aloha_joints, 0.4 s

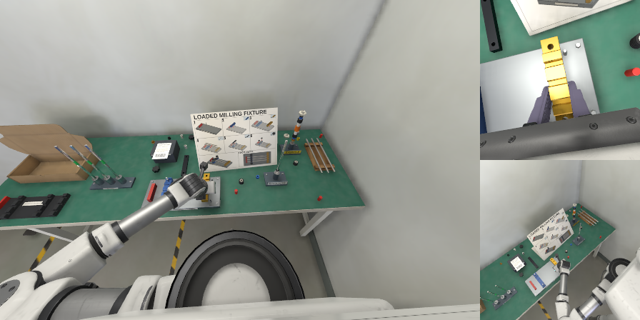R joints -95 84 113 137 133 61 -53, 616 133 65, 46 0 -89, 0 -100 0, 28. Torso joints 673. Base. Head -3 50. Camera 248 -4 700, 64 -3 -77, -5 -100 0
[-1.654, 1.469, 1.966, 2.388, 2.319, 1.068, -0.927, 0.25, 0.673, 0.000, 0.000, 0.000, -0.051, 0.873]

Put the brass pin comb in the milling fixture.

[-1.641, 1.451, 1.971, 2.405, 2.351, 1.092, -0.959, 0.00, 0.673, 0.000, 0.000, 0.000, -0.050, 0.873]
